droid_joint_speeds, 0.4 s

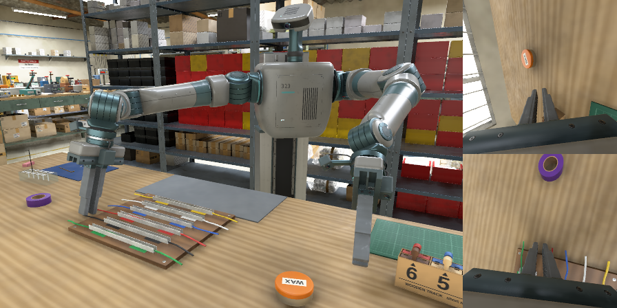R joints 67 75 -62 85 -111 88 -44, 583 -689 21, 15 -23 -96, -77 58 -26, 13. L joints 95 -5 -121 48 -97 26 -47, 910 -147 43, 67 -38 -64, -56 32 -77, 13. Torso joints 615. Camera 1369 -420 350, -96 11 -25, 12 99 -1

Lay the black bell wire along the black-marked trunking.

[0.02, 0.22, 0.12, 0.32, 0.17, -0.07, 0.14, 0.90, 0.19, 0.10, -0.09, 0.40, -0.29, 0.02, 0.49, 0.90, 0.000]
